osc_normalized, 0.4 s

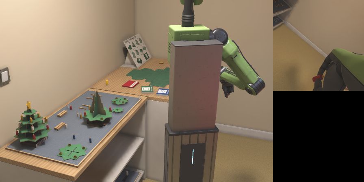R 327 -395 118, -17 -15 -97, 77 -63 -4, 2, tips 17 34 107, 19 56 108, 7 45 64, -10 42 58. Base. Camera -1473 461 949, 92 -12 -38, -13 -99 -1

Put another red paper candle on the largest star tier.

[0.000, 0.000, 0.000, 0.000, 0.000, 0.000, 1.00, 0.000, 0.000, 0.000, 0.000, 0.000, 0.000, 0.000, 0.000, 0.000, 0.000, 0.000, 0.000, 0.707, -0.001, -0.003]
